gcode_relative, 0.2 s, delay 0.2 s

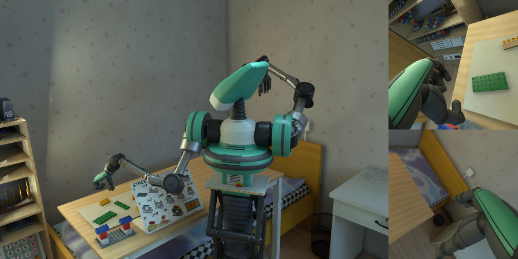R 528 -21 642, 0 0 -100, 100 0 0, 96, tips 15 -12 123, 21 106 124, 4 106 125, -13 107 122, -28 104 102. L -155 701 211, 1 -1 -100, 15 -99 2, 26, tips 16 -19 106, 16 -75 108, 6 -44 74, -10 -40 66, -22 -39 59. Base. Camera -1400 -326 971, 89 35 -27, 36 -93 -4

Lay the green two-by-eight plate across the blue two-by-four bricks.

T2 G91 G1 X35.7 Y21.3 Z-10.9 A0.4 B0.0 C8.1 S22.7
T2 M100 (thumb) -0.1 0.1 0.5
T2 M100 (index) 0.4 0.2 0.4
T2 M100 (middle) -0.8 0.0 -0.1
T2 M100 (ring) 0.0 -0.8 0.1
